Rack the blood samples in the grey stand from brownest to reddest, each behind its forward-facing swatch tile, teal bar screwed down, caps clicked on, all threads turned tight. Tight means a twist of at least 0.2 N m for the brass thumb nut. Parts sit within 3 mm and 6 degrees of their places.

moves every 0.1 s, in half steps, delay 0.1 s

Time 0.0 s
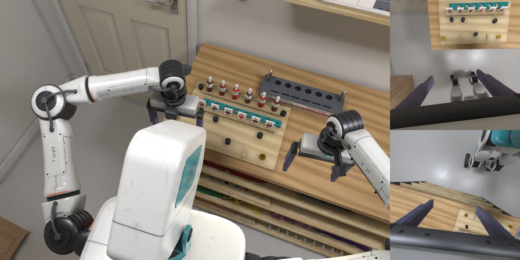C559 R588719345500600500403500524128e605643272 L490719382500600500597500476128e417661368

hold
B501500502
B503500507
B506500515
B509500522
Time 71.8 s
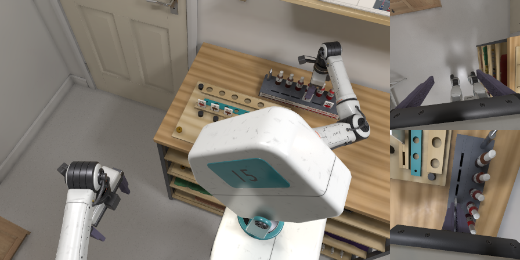C559 R626777458500600500537500593004e632723385 L448719315500600500538500593128e451662241

hold
R500512500
R500524500
R500522500
R500512500500500500517
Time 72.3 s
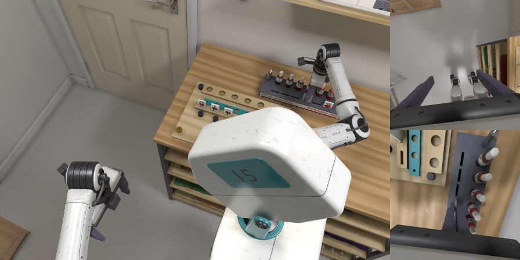C559 R626780458500600500537500593004e632725384 L448719315500600500538500593128e451662241

R500504500
hold
hold
hold
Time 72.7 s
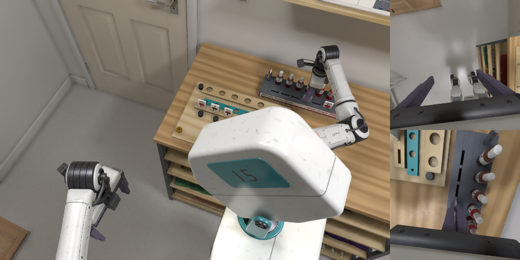C559 R626781458500600499537500593011e632725384 L448719315500600500538500593128e451662241

hold
R498496501
R493472498
R480448496
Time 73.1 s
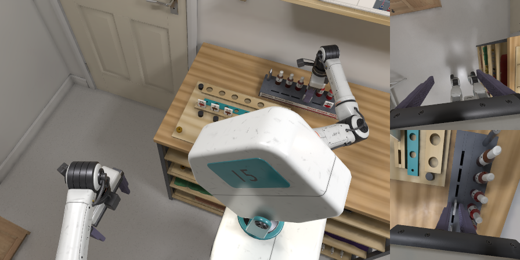C559 R626780458500600499537500593021e632725384 L448719315500600500538500593128e451662241

R448452491
R418472484e490514508
R403490483
R400500482
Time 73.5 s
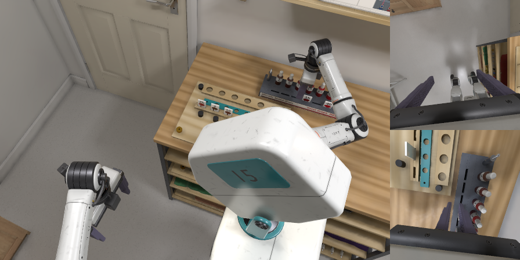C559 R610771455501600500537500593021e631725386 L448719315500600500538500593128e451662241

R400504480
R398504481501500502500
R398502481
R398502481
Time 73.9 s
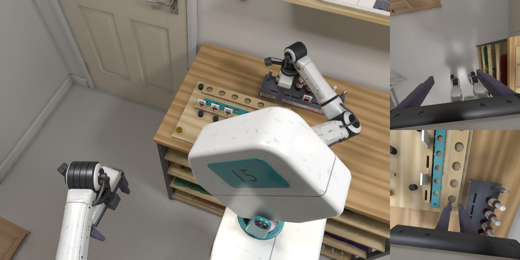C559 R590772452501600501537499593021e628727390 L448719315500600500538500593128e451662241

R398502481
R399502482
R400502482e473476550
R400502482e472466552
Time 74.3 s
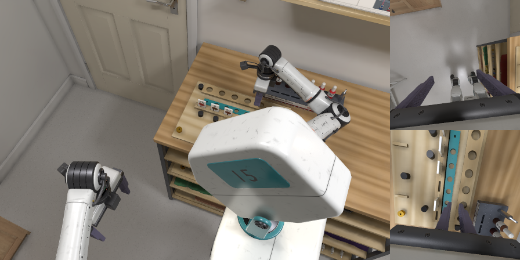C559 R568772448501600500537499593021e622727399 L448719315500600500538500593128e451662241

R400502480e462472554
R400502482e457472553
R417506487
R439508489
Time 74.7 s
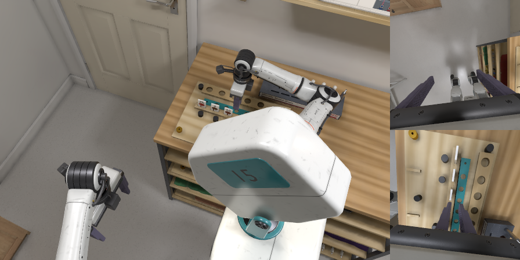C559 R546773444501600500537499593021e614720411 L448719315500600500538500593128e451662241

R466506495
hold
hold
hold
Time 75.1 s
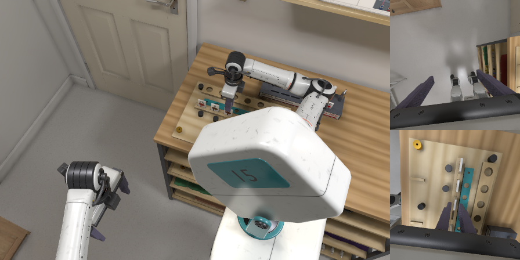C559 R540774443500600500537500593021e609717416 L448719315500600500538500592128e451662241

R500520500
R500536500
R500538500
R500530500
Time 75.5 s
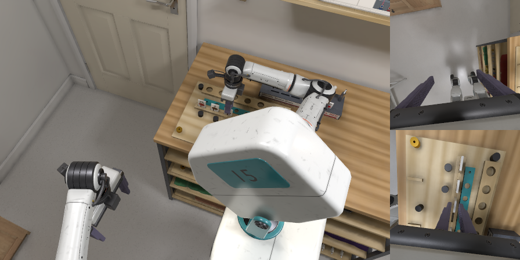C559 R540780443500600500537500593021e610717415 L448719315500600500538500593128e451662241

R500516500
hold
hold
R500500500500500500478
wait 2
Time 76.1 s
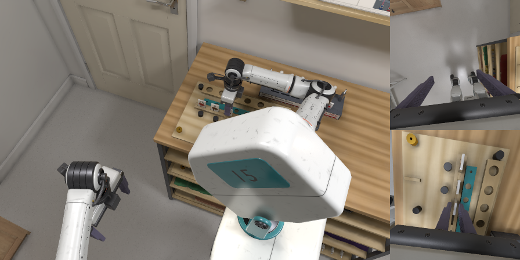C559 R540782443500600500537500593021e610717415 L448719315500600500538500593128e451662241

hold
hold
hold
R500494500
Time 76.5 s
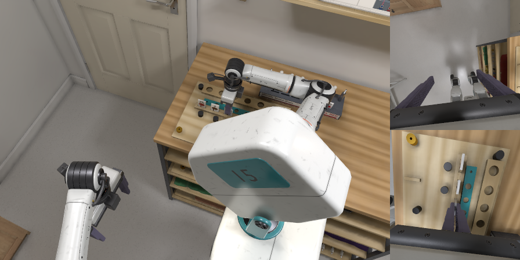C559 R540782443500600500537500593004e610717415 L448719315500600500538500593128e451662241

R500466500
R507440502
R539444510
R574466519
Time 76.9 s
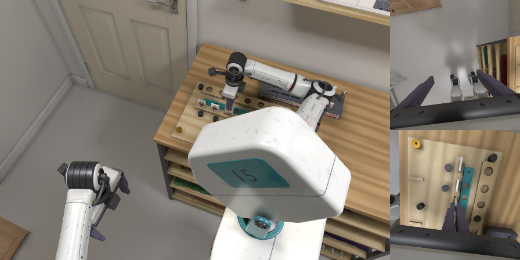C559 R543772444500600500536500593004e611719413 L448719315500600500538500593128e451662241

R598488525
R605500529
R607504528
R607506528
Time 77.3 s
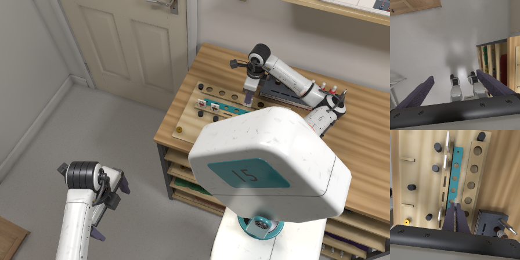C559 R562771449499600500537500593004e618724405 L448719315500600500538500593128e451662241

R607506528
R608506530
R608506530
R605506529
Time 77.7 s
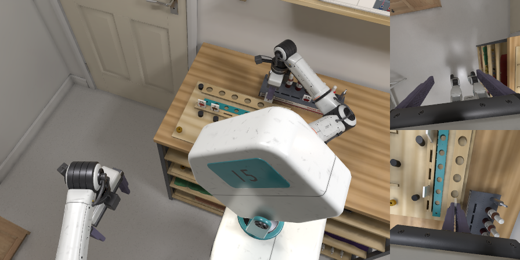C559 R589772456499600500537500593004e626726394 L448719315500600500538500593128e451662241

R605506529
R603506528
R587508525
R565512517
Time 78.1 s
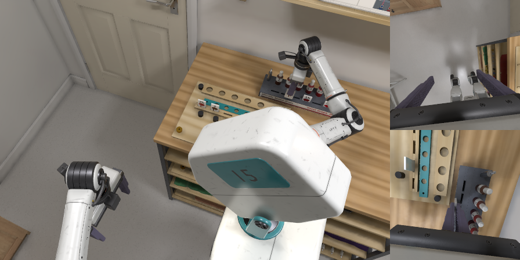C559 R611773461499600500537501593004e630723390 L448719315500600500538500593128e451662241

R537508510
hold
hold
hold
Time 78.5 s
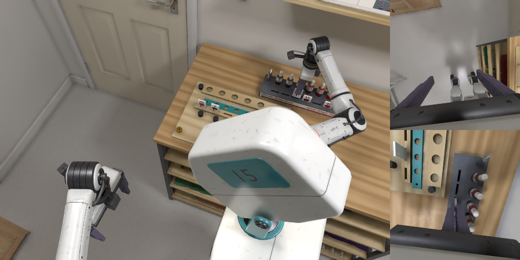C559 R616774462500600500537500593004e630722390 L448719315500600500538500593128e451662241

R498504501
R498508501
R500508500
R500508500
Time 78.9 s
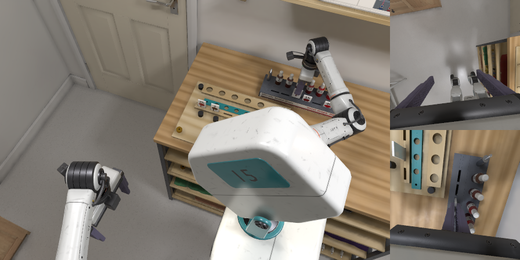C559 R615776462500600500537500593004e630722390 L448719315500600500538500593128e451662241

R500508500
R500506500
hold
hold
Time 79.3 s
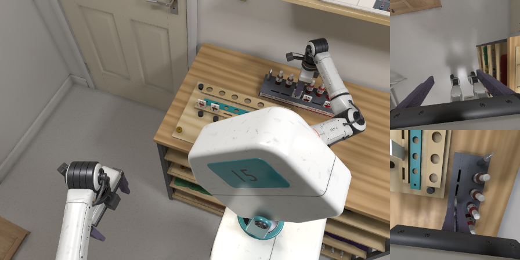C559 R615777462500600500537500593004e630723390 L448719315500600500538500593128e451662241

hold
R500514500
R500524500
R500520500
R499512498500500500517
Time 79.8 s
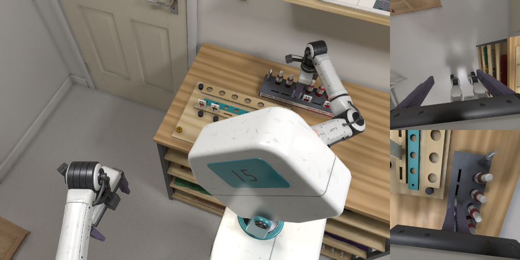C559 R615780462500600500537500593004e630724390 L448719315500600500538500593128e451662241

hold
R500502500
hold
R500494500
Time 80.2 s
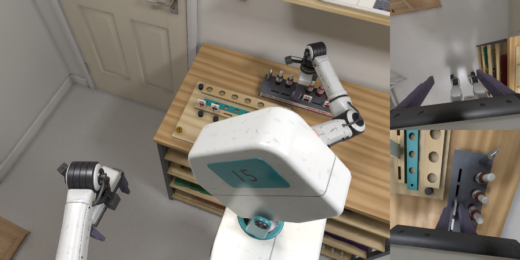C559 R615781462500600500537500593021e630724389 L448719315500600500538500593128e451662241

R497466499
R489440493
R459452472
R426480452
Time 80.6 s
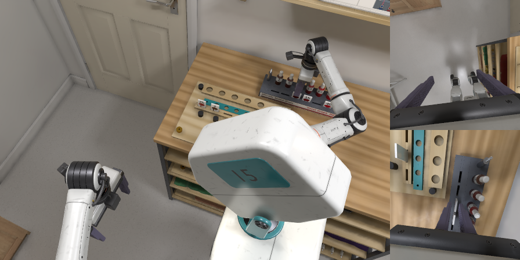C559 R611772460500600501537499593021e631722389 L448719315500600500538500593128e451662241

R410498442
R407502439
R406504437e490526495
R406504437e484526503
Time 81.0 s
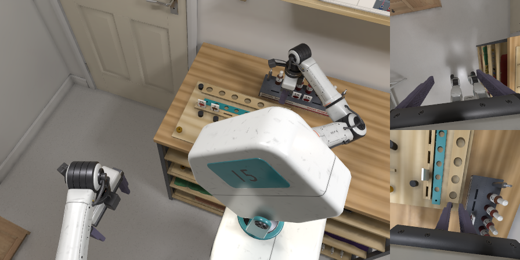C559 R591772447501600501537499593021e630727386 L448719315500600500538500593128e451662241

R407506439
R409506441
R421508449
R440510462
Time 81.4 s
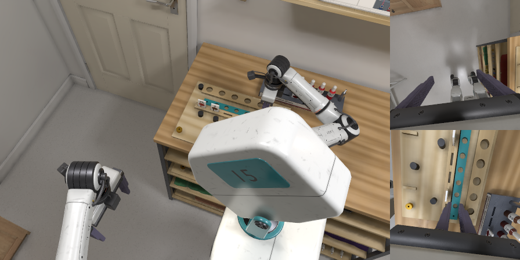C559 R572773434501600501537499593021e627730389 L448719315500600500538500593128e451662241

R467508480
hold
R497500499
hold
